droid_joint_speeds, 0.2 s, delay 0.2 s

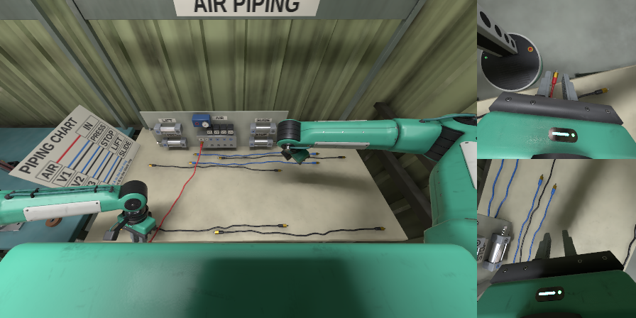R joints 83 42 -101 117 -122 101 -42, 529 -241 166, 24 -43 -87, -87 -49 1, 24. L joints 66 72 -109 134 76 -87 -136, 227 350 65, -47 17 -87, 36 93 -1, 24. Torso joints 769. Base. Head 0 53. Camera 129 1 691, 60 0 -80, 0 -100 0

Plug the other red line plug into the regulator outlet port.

[0.00, 0.00, 0.00, 0.00, 0.00, 0.00, 0.00, 0.78, -0.24, 0.03, -0.12, 0.02, -0.69, 0.41, -0.09, 0.79, 0.000, 0.000, 0.000, 0.00, 0.00, 0.00]
